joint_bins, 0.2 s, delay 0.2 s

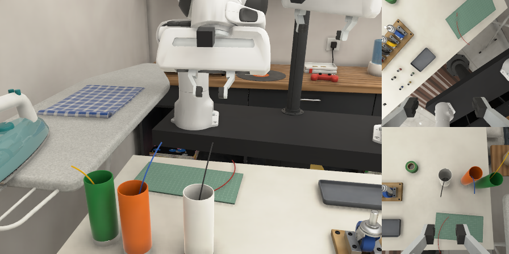R joints 24 8 -5 119 -12 28 -156, 674 -149 1061, 44 4 -90, 9 -100 0, 31. L joints 40 -7 -3 116 3 67 -181, 483 34 1147, 1 -8 -100, -60 -80 6, 80. Camera 1249 -11 1233, -89 -27 -38, -29 96 -1

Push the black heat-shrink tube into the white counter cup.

129 122 127 135 116 121 139 255 128 128 128 128 128 128 128 255
